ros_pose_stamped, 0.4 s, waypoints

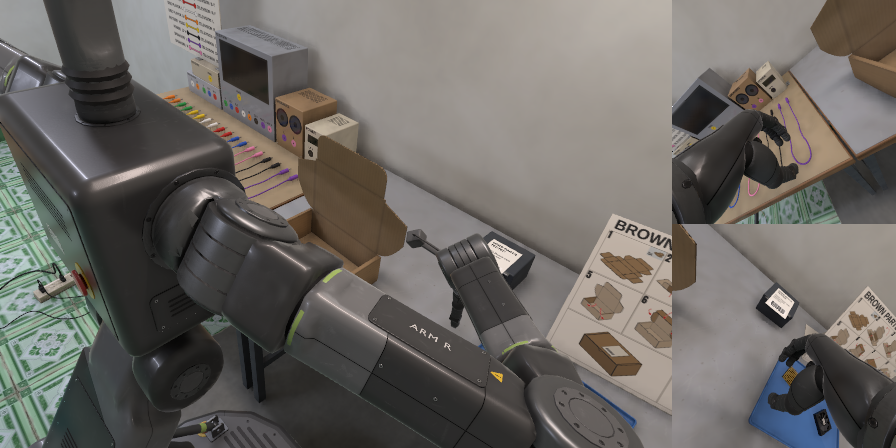R 424 -302 933, 0 0 -100, 100 2 0, 51, tips 15 13 125, 24 80 125, 6 80 125, -10 41 66, -21 39 59. L 286 408 927, 17 0 -98, -98 0 -17, 36, tips 16 -21 124, 23 -72 125, 6 -73 126, -10 -40 66, -21 -39 60. Base. Camera -157 -512 1555, 57 55 -61, 72 -69 6
right_pose: {position: {x: 0.4243, y: -0.3018, z: 0.9332}, orientation: {x: -0.700, y: -0.715, z: -0.001, w: 0.000}}
right_gripper: {position: 0.0515}
right_thumb: {thumb_x: 0.0148, thumb_y: 0.0133, thumb_z: 0.1245}
right_index: {index_x: 0.0236, index_y: 0.0795, index_z: 0.1255}
right_middle: {middle_x: 0.0060, middle_y: 0.0799, middle_z: 0.1252}
right_ring: {ring_x: -0.0095, ring_y: 0.0406, ring_z: 0.0657}
right_little: {little_x: -0.0215, little_y: 0.0395, little_z: 0.0591}
left_pose: {position: {x: 0.2856, y: 0.4084, z: 0.9273}, orientation: {x: -0.703, y: 0.706, z: -0.061, w: 0.063}}
left_gripper: {position: 0.0363}
left_thumb: {thumb_x: 0.0155, thumb_y: -0.0210, thumb_z: 0.1242}
left_index: {index_x: 0.0233, index_y: -0.0722, index_z: 0.1251}
left_middle: {middle_x: 0.0061, middle_y: -0.0725, middle_z: 0.1255}
left_ring: {ring_x: -0.0096, ring_y: -0.0403, ring_z: 0.0660}
left_little: {little_x: -0.0213, little_y: -0.0388, little_z: 0.0597}
base: {forward: 0.0000, left: 0.0000, turn_left: 0.000}

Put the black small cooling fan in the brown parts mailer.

right_pose: {position: {x: 0.4722, y: -0.4409, z: 0.9232}, orientation: {x: -0.696, y: -0.718, z: 0.000, w: 0.001}}
right_gripper: {position: 0.0516}
right_thumb: {thumb_x: 0.0148, thumb_y: 0.0131, thumb_z: 0.1245}
right_index: {index_x: 0.0236, index_y: 0.0797, index_z: 0.1255}
right_ring: {ring_x: -0.0095, ring_y: 0.0407, ring_z: 0.0659}
right_little: {little_x: -0.0213, little_y: 0.0394, little_z: 0.0584}
left_pose: {position: {x: 0.2857, y: 0.4084, z: 0.9272}, orientation: {x: -0.703, y: 0.706, z: -0.060, w: 0.063}}
left_gripper: {position: 0.0359}
left_thumb: {thumb_x: 0.0155, thumb_y: -0.0212, thumb_z: 0.1242}
left_index: {index_x: 0.0233, index_y: -0.0723, index_z: 0.1251}
left_middle: {middle_x: 0.0060, middle_y: -0.0727, middle_z: 0.1256}
left_ring: {ring_x: -0.0096, ring_y: -0.0405, ring_z: 0.0655}
left_little: {little_x: -0.0208, little_y: -0.0389, little_z: 0.0590}
base: {forward: 0.0000, left: 0.0001, turn_left: 0.000}
